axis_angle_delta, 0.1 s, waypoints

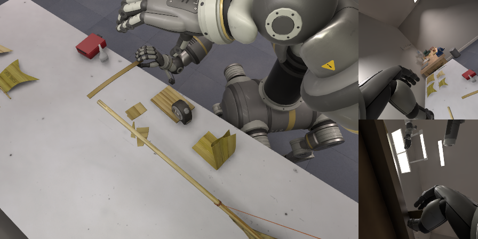R 632 -101 753, 97 22 13, -16 14 98, 27, tips 13 20 105, 18 58 105, 4 59 105, -10 59 102, -23 61 92. L 572 273 1206, 37 -26 -89, -74 50 -45, 66, tips 12 0 104, 18 -79 105, 4 -78 106, -11 -79 102, -23 -80 90. Camera 578 566 1466, -8 -48 -87, -99 14 1

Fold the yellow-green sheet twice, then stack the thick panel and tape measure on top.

right position: -1.3 -1.0 0.0; gripper: 2.6; thumb: 0.0 -0.1 0.0; index: 0.0 0.0 0.0; middle: 0.0 0.0 0.0; ring: 0.0 0.1 0.0; little: 0.0 0.0 0.0
left position: 0.0 0.0 0.0; gripper: 6.6; index: 0.0 0.0 0.0; middle: 0.0 0.0 0.0; ring: 0.0 0.0 0.0; little: 0.0 0.0 0.0
